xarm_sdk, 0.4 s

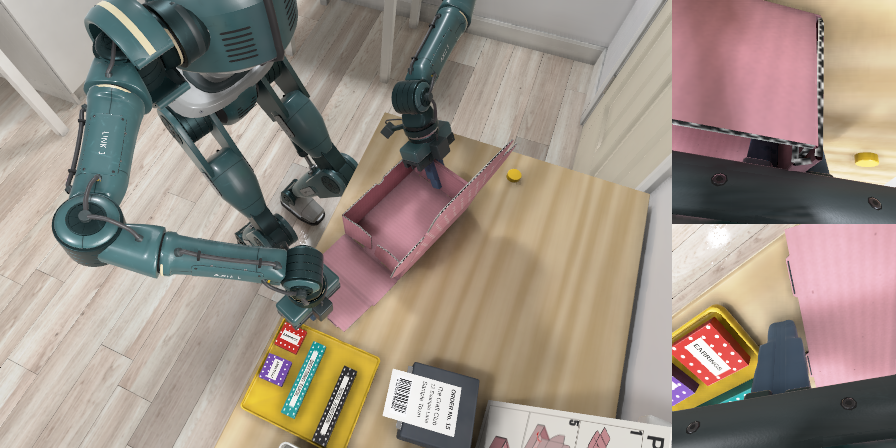R 492 -288 15, 0 -2 -100, 3 100 -2, 0. L 497 108 24, 50 -2 -87, 4 100 0, 9. Base. Camera 723 -426 865, -34 32 -88, 74 67 -4
right.set_servo_cartesian([492.3, -287.9, 14.5, -178.9, 0.3, 178.3])
right.set_gripper_position(0)
left.set_servo_cartesian([496.5, 107.7, 24.2, -179.9, 29.7, 177.9])
left.set_gripper_position(70)
base.move(0.0, 0.0, 0.0)

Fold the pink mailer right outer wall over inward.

right.set_servo_cartesian([491.6, -282.7, 9.1, -178.9, 0.4, 178.6])
right.set_gripper_position(6)
left.set_servo_cartesian([497.5, 110.9, 17.2, -180.2, 29.4, 177.9])
left.set_gripper_position(57)
base.move(0.1, 0.0, 0.0)
